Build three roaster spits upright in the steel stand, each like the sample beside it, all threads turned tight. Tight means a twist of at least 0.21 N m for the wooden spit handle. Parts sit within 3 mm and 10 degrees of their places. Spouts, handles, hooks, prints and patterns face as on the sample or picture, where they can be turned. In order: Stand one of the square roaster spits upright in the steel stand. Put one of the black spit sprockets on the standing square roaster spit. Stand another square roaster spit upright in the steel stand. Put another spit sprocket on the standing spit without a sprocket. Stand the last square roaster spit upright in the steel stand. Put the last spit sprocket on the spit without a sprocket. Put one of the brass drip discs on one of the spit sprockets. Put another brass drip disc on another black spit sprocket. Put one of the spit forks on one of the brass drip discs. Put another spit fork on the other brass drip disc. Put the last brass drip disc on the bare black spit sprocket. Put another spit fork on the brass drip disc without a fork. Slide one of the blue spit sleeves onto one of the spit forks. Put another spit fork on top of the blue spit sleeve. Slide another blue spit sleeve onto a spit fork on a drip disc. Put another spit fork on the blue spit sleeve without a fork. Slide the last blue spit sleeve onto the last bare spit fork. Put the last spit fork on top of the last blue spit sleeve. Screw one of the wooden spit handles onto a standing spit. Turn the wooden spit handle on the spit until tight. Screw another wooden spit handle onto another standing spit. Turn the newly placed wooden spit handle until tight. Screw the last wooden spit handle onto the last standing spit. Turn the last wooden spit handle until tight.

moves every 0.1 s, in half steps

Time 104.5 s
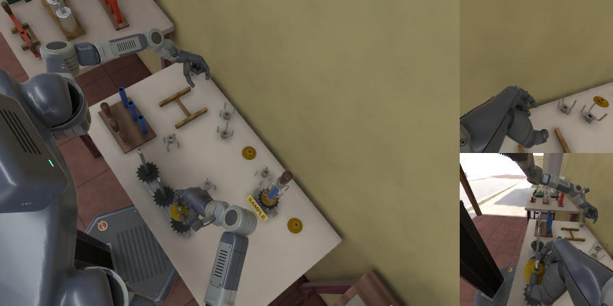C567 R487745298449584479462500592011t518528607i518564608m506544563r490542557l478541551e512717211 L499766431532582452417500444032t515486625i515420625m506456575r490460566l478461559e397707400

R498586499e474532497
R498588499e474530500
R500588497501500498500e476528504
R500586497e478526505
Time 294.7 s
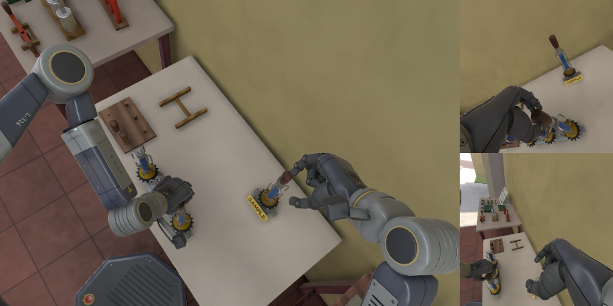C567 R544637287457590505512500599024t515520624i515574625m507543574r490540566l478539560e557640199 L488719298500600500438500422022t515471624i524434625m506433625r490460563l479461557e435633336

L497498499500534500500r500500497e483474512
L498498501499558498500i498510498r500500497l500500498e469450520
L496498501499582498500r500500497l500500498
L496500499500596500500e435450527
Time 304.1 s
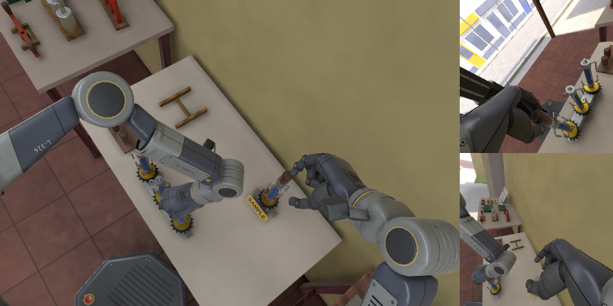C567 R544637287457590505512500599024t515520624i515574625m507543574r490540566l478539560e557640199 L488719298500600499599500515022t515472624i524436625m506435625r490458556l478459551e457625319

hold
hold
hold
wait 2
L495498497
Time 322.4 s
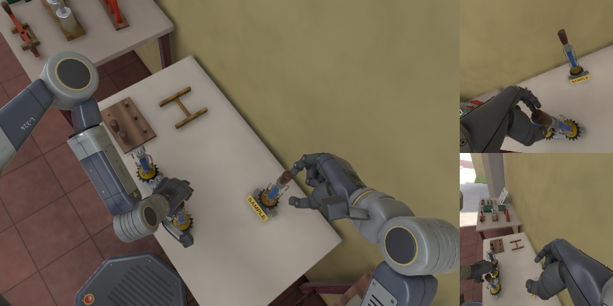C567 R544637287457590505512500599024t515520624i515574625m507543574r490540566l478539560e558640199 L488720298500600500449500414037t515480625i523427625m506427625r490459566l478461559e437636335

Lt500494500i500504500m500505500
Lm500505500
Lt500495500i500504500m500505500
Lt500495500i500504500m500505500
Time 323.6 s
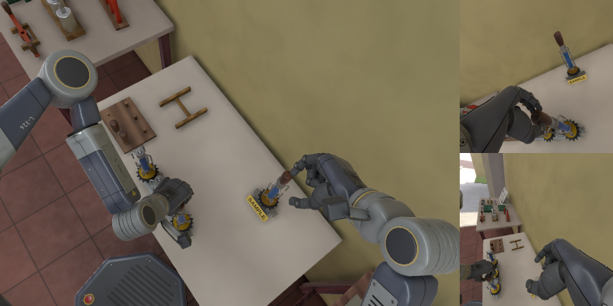C567 R544637287457590505512500599024t515520624i515574625m507543574r490540566l478539560e558640199 L488720298500600500441500419021t516472624i523436625m505436625r490460563l479460557e436636335

L496498501500566500500t503471489i498515495m500516493r500500497e464450524
L496498501500588500500r500500497l500500498e452430528
L496500499500598500500t502467486i498516494m500517492r500500497l500500498e436446529
L496500499499602498500t502464484i497518493m500518491l500500498
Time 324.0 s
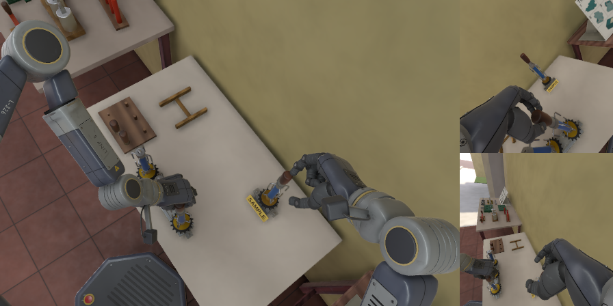C567 R544637287457590505512500599024t515520624i515574625m507543574r490540566l478539560e557640199 L488720298499600501404500473021t517472624i524436625m506436625r490460560l479460554e426624341

L496500499499602498500t502463484i497519493m499519491r500499497l500499498
L497500499500602500500l500499498
L499498498500600500500r500499498
L500498500498600501500t501463484r500499498l500499499e537460478
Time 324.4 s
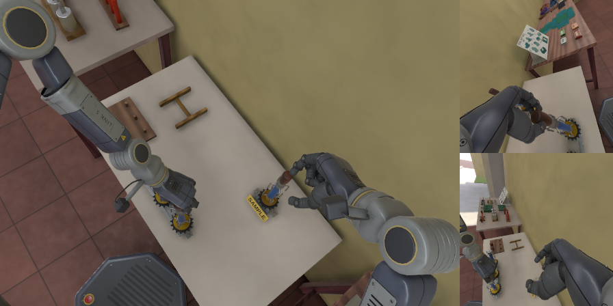C567 R544637287457590505512500599024t515520624i515574625m507543574r490540566l478539560e557640198 L488720298501600501412500548020t517472624i523436625m503437625r490459557l478459552e425609339

L500498500498602501500e542484479
L497498499500602500500e532516490
L499498498499602498500r499498499e518552503
L497498499500600500500e518570503
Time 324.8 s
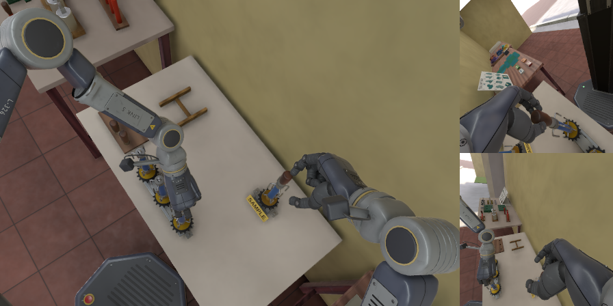C567 R544637287457590505512500599024t515520624i515574625m507543574r490540566l478539560e557640199 L488720298501600500472500596020t517472624i523436625m503437625r490457556l478459551e431612337

L498500501500600500500t500464484e529574493
L500500500500600500500m502519491e547568481
L499500498501600502500
L499500498500600500500t499464484m501520490
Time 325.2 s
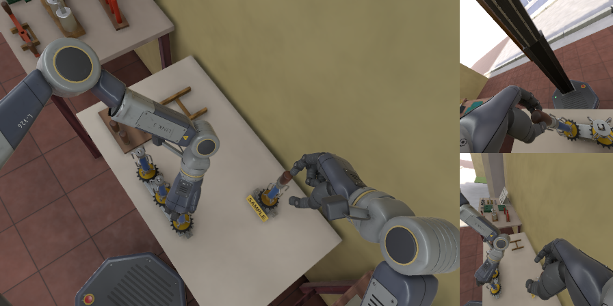C567 R544637287457590505512500599024t515520624i515574625m507543574r490540566l478539560e558640199 L488720298500600500546500589020t518472624i524436625m505437625r489457556l478459551e441624333

L499500498500594500500
L499500498502582499500
L497500497502558499500t495464484e531514471
L497500497500532500500
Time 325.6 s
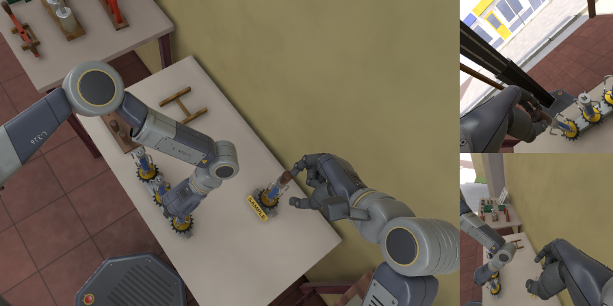C567 R544637287457590505512500599024t515520624i515574625m507543574r490540566l478539560e557640199 L488720298500600500585500553018t521470624i524436625m502439625r489457556l478459551e451627325

L497498499500520500500t492465484i497520492
L497498499500518500500
L497500497500518500500
L497500497500518500500t491465483m503519489
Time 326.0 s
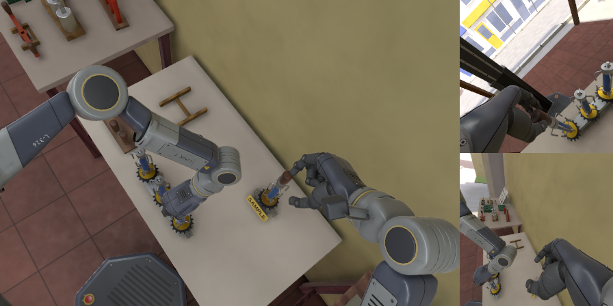C567 R544637287457590505512500599024t515520624i515574625m507543574r490540566l478539560e557640199 L488720298500600499591500542018t520470624i523436625m501439625r489457556l478459551e454627323

L497498499502522499500
L497498497500528500500t490466484m505520489
L497498497500522500500t490466484m506521488
L499498496499510498500
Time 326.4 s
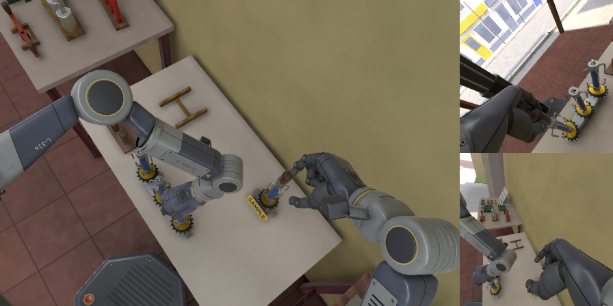C567 R544637287457590505512500599024t515520624i515574625m507543574r490540566l478539560e557640198 L488720298500600500596500528018t520470624i523436625m500439625r489457556l478459551e456627320

Lt489466484
Lm504521489
L497498499500502500500
L497498497500508500500
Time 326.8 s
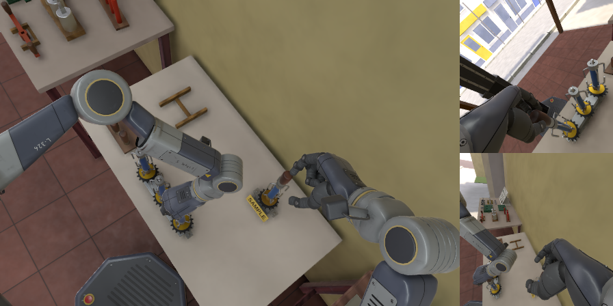C567 R544637288457590505512500599024t515520624i515574625m507543574r490540566l478539560e557640198 L488720298500600499596500527017t517470624i523436625m499438625r489457556l478459551e456627321

L496498495500516500500m506522488
L496498495500522500500
L496498495500522500500
L497498497502516499500i497518493m501521489
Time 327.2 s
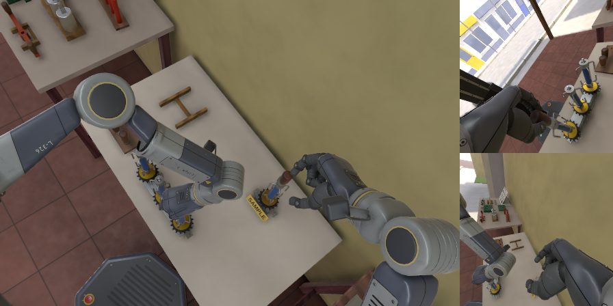C567 R544637287457590505512500599024t515520624i515574625m507543574r490540566l478539560e557640198 L488720298500600500599500513019t517471624i523438625m505436626r489457556l478459551e457626319

hold
hold
Lt493466484i498514495m505525486
hold
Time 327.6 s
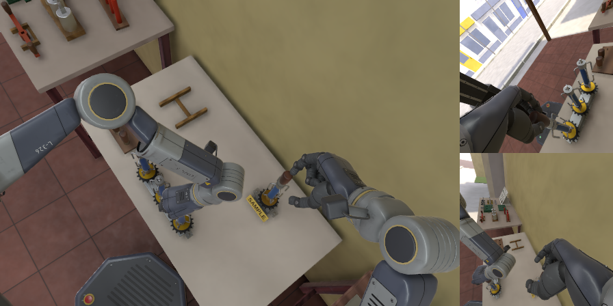C567 R544637288457590505512500599024t515520624i515574625m507543574r490540566l478539560e557640198 L488720299500600500599500512018t513471624i523441624m503434626r489457556l478459551e458626318

L498500494499508498500
L498500494499516498500t495466484i499511495m499524488
L498498494499520498500i499511496m498523489
L498498494500522500500i499508497m501525487
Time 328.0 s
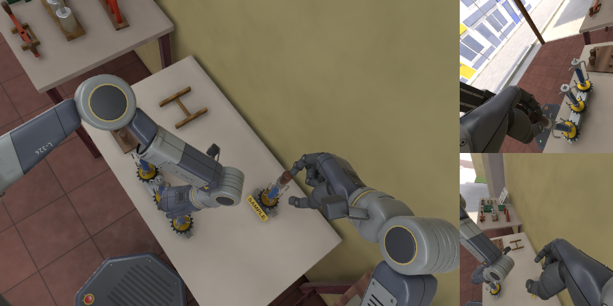C567 R544637287457590505512500599024t515520624i515574625m507543574r490540566l478539560e557640198 L488720298500600500600500501013t511468623i522449621m503433626r489457556l478459551e458625318

L499498496500516500500t497468485i499502500m503529485
Li500497501
Lt497475489i500502499m503527486
Lt499478491i499507497m498523489
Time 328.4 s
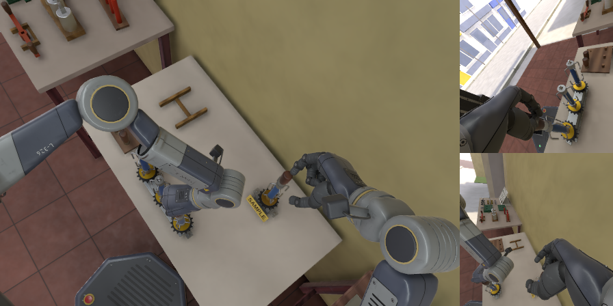C567 R544637288457590505512500599023t515520624i515574625m507543574r490540566l478539560e557640198 L488720300500600501600500496000t510454618i522449621m508445622r489457556l478459551e459625317

Lt508480491i499509497m497514495
L495488485t508487494i500503499m498510496r500501501l500500501
L497472482t506507503i501487504m501496500r501502503l501502503
L498462486t504526506i503477505m500484501r501502508l501503505
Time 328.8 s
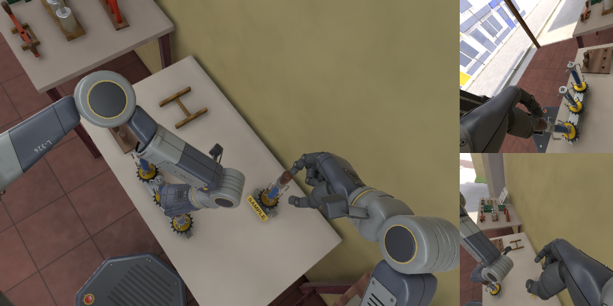C567 R544637287457590505512500599023t515520624i515574625m507543574r490540566l478539560e557640198 L488716299500600500600500496000t513453619i523446623m507439625r490458558l478460553e458623318

L499460490t503531507i503477504m500484501r500501505l501501504
L499472496500500500500i501484502m499486501l500500503
Lm500494500r500500502l500500502
Li499497500r500500502
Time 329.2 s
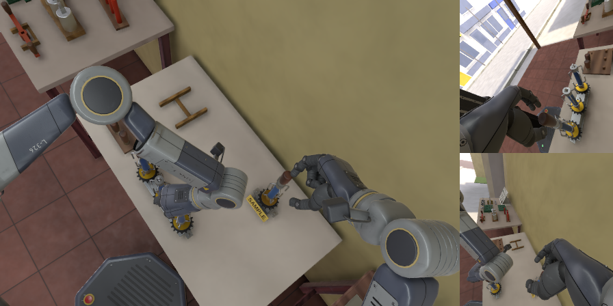C567 R544637287457590505512500599024t515520624i515574625m507543574r490540566l478539560e557640198 L488712297500600500600500495042t515481625i524425626m506424625r490459563l478461557e458619318

Lm500501500r500500502l500500502
Lr500500502
Ll501500502
L495498497r500501501
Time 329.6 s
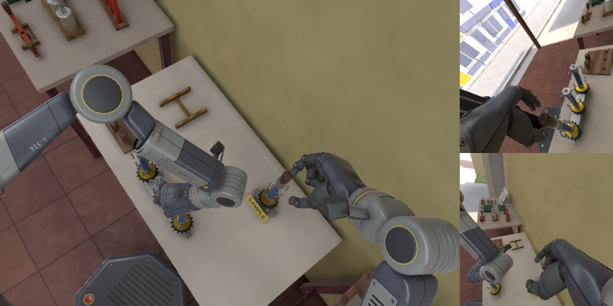C567 R544637287457590505512500599024t515520624i515574625m507543574r490540566l478539560e557640199 L488712298500600500600500496042t515482625i524425626m506425625r490459566l479461559e458619318

L495498497
hold
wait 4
L496500499
L496510499
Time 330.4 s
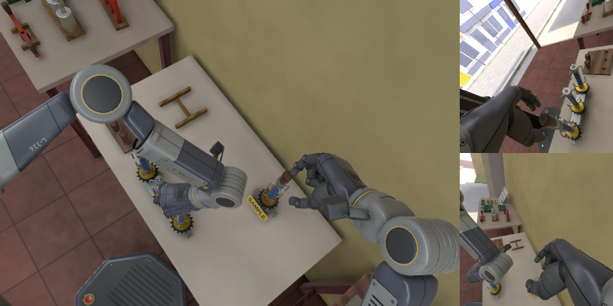C567 R544637287457590505512500599024t515520624i515574625m507543574r490540566l478539560e557640199 L488712298500600500600500496042t515482625i524425626m506425625r490460566l479461560e458619318

L496520499
L497524499
L497524499
L496522499
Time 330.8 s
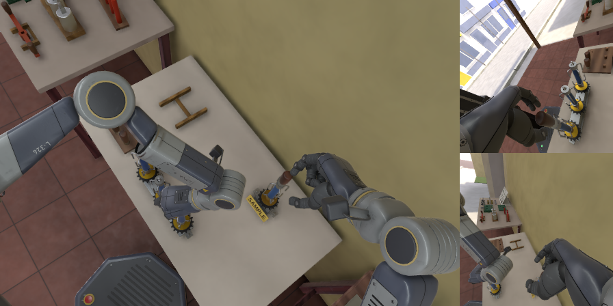C567 R544637287457590505512500599024t515520624i515574625m507543574r490540566l478539560e557640199 L488717298500600500600500496042t515482625i524425626m506425625r490460566l479461560e458623317

L496520499
L496512499
hold
hold
Lt500499500i500501500
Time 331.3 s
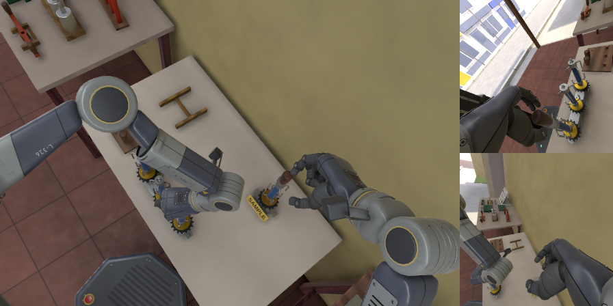C567 R544637287457590505512500599024t515520624i515574625m507543574r490540566l478539560e557640199 L488720298500600500600500496042t515482625i524425626m506425625r490460566l479461560e459625317

L498498501500494500500t500494499i500503499m500503499l500500499
L497498499500474500500t500498500i500502500m500502500l500500499
L496500499500452500500t500494499i500503500m500503499
L496500501499430498500t500501500i500500501m500501500l500500501
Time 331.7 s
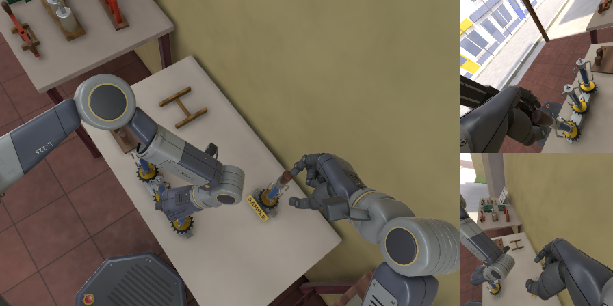C567 R544637287457590505512500599024t515520624i515574625m507543574r490540566l478539560e557640199 L488720298500600500599500515036t515478624i524427625m506427625r490460566l479461559e457626319

L496498501499414498500
L496498501500406500500i500499500
L497500499500408500500
L497500499499424498500
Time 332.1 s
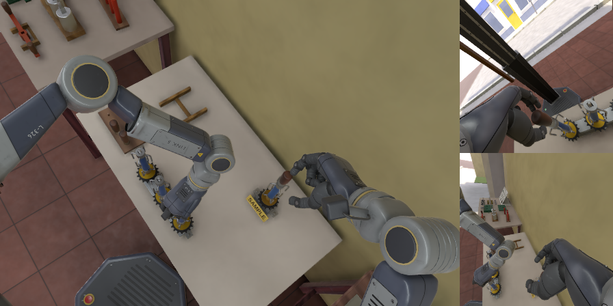C567 R544637288457590505512500599024t515520624i515574625m507543574r490540566l478539560e557640199 L488720298500600501567500574037t515479624i524427626m506428625r490460566l479461560e446628329

L495498497497444499500
L495498497498470501500
L497498499500490500500
hold
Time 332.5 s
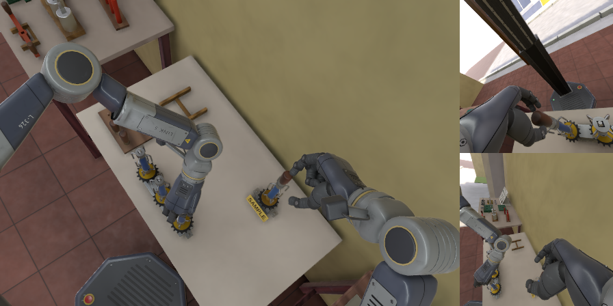C567 R544637287457590505512500599024t515520624i515574625m507543574r490540566l478539560e557640198 L488720298500600500544500590037t515479624i524427626m506428625r490460566l479461560e440628333

hold
hold
hold
hold
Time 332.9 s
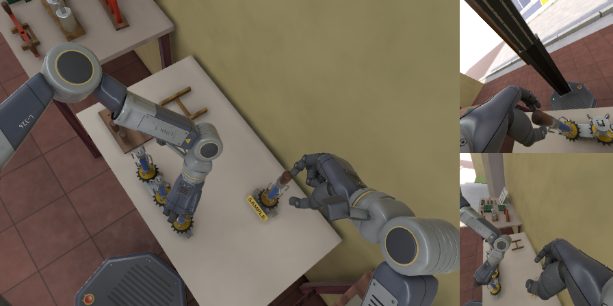C567 R544637287457590505512500599024t515520624i515574625m507543574r490540566l478539560e557640198 L488720298500600500545500590037t515479624i524427626m506428625r490460566l479461560e440628333

L494500502
Le505494496
hold
hold
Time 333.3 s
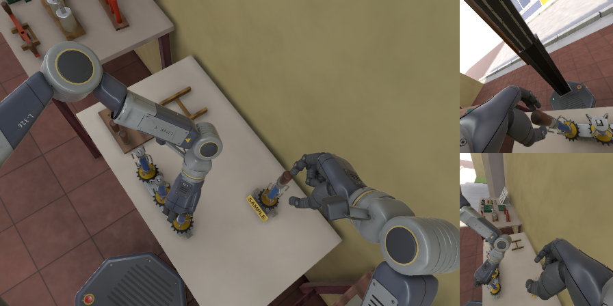C567 R544637287457590505512500599024t515520624i515574625m507543574r490540566l478539560e557639198 L488720298500600500545500590037t515479624i524427626m506428625r490460566l479461560e441627333

hold
L497498499t500495500i500506500m500504500
hold
Li500506500m500504500
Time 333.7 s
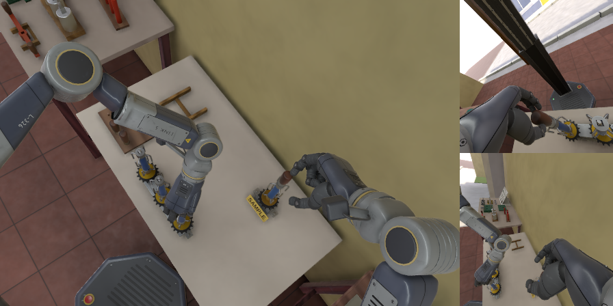C567 R544637287457590505512500599024t515520624i515574625m507543574r490540566l478539560e557640198 L488720298500600500545500589029t515475624i524432626m506431625r490460566l479461560e441627333

Lt500496500i500506500m500504500
Li500506500m500504500
Lt500501500i500506500m500504500
Lt500494499i499504499l500500499
Lt502478493i498510496m500508496r500499498l500500498
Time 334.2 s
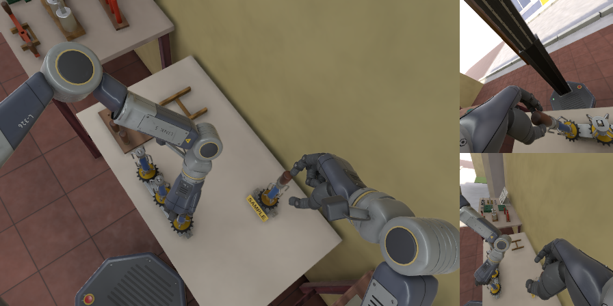C567 R544637287457590505512500599024t515520624i515574625m507543574r490540566l478539560e557640198 L488720298500600500545500589025t515476625i524437626m506435625r490460566l479461560e441627333

Lt504464486i497516494m499513494r500500497l501500497
Lt504461483i497519492m499516492r500500497
Li497520492m499517492r500500497l501499497
Li497521492r500500497
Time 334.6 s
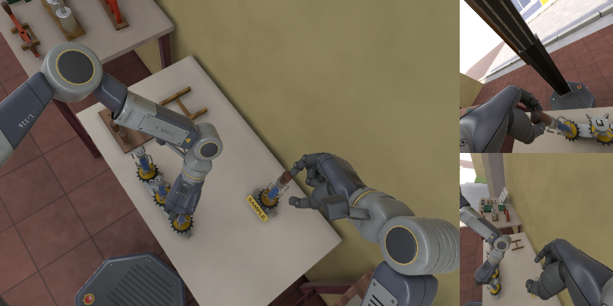C567 R544637287457590505512500599024t515520624i515574625m507543574r490540566l478539560e557640198 L488720298500600500545500590021t515472624i524437625m505435625r490460562l479461556e441627333

Lr500500497l500500498
Li496520492m500518492r500500497l500500498
hold
Lr500499497l500499498
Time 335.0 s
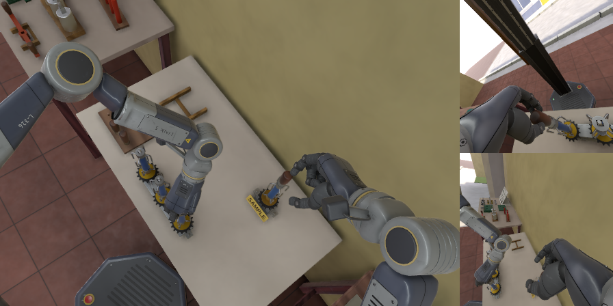C567 R544637287457590505512500599024t515520624i515574625m507543574r490540566l478539560e557640198 L488720298500600500545500589020t514472624i524438625m505435625r490460559l479460553e441627333

hold
hold
Lt506463484r499499499l500499499
hold
L497498499500506500500
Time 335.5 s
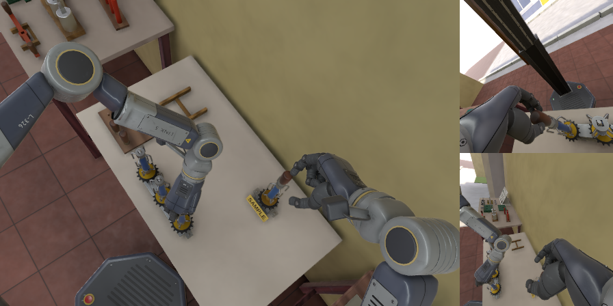C567 R544637287457590505512500599024t515520624i515574625m507543574r490540566l478539560e557640198 L488720298500600500545500589020t514472624i524438625m505435625r490458556l478459552e441627333

L497498499500514500500r500498499
L497498499499524498500
L496498499499532498500
L496498499500538500500
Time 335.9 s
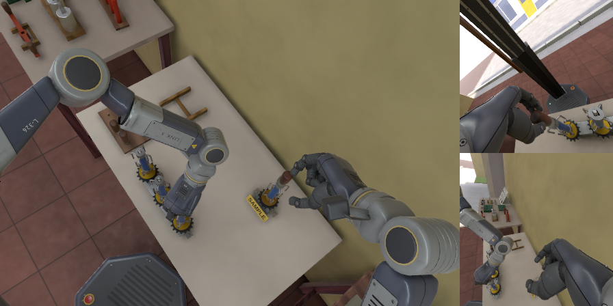C567 R544637287457590505512500599024t515520624i515574625m507543574r490540566l478539560e557640198 L488720298500600499562500578020t516472624i524438625m504436625r490457556l478459551e444628331

L497498499502540499500
L497498499502536499500
L496498499500528500500t500463483m501516492l500500499
L496498499500518500500
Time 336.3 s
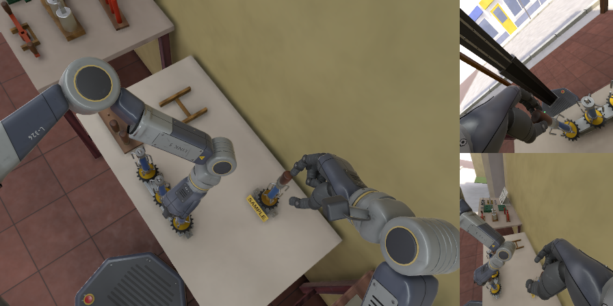C567 R544637287457590505512500599024t515520624i515574625m507543574r490540566l478539560e557640198 L488720298500600500579500561020t521472624i523437626m505437624r490457556l478458551e449627327

L496498499500508500500t496463483m501515493
hold
hold
L496498499500506500500
L496498499500512500500t495463483m500515493
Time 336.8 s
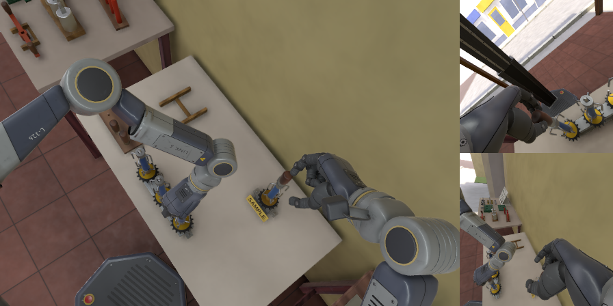C567 R544637287457590505512500599024t515520624i515574625m507543574r490540566l478539560e557640198 L488720298500600500581500559020t520472624i523437626m506437625r490457556l478459551e450628326

L496498499500516500500
L497498499500514500500t493463483
L497500499502508499500
hold
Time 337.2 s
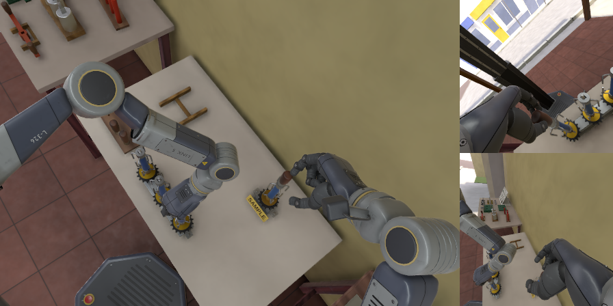C567 R544637287457590505512500599024t515520624i515574625m507543574r490540566l478539560e557640198 L488720298500600500585500552020t521472624i523437626m505437624r490457556l478459551e452627325

L496498499500504500500
Lt491463483
hold
hold
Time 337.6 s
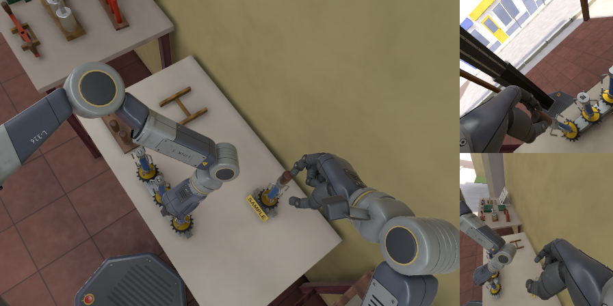C567 R544637287457590505512500599024t515520624i515574625m507543574r490540566l478539560e557640198 L488720298500600500586500551020t520472624i523437626m505437624r490457556l478459551e452627324

hold
Lt490463483
L497498497
Lt489463483i498520492
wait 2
L499498496t496481494i498510497m500508497
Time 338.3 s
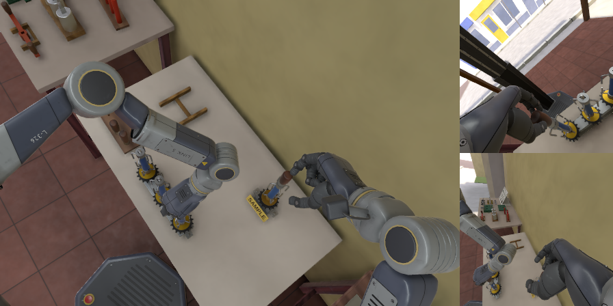C567 R544637288457590505512500599024t515520624i515574625m507543574r490540566l478539560e557640198 L488720298500600500586500551019t519472624i524438625m505436625r490457556l478459551e452627324

L499498496500500500500t501500500i499499500m500501500
L499498496t501502500i499498500m500499500
Lt499502500i499497500m500498500
Lt499503500i499496500m500497500
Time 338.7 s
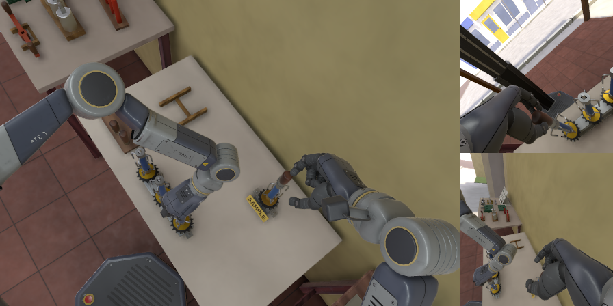C567 R544637287457590505512500599024t515520624i515574625m507543574r490540566l478539560e557640198 L488720297500600500586500552025t520475624i523434626m505434625r490457556l478459551e452628324

L498500501499496498500t498506500i500491500m501492500r500501502l500501501
L498500501499476498500t496506500m501494500r500504504l501502505
L496498501500452500500t496503500i501496500m501496500r500501505l501501504
L494498500500430500500r500501503l501502504
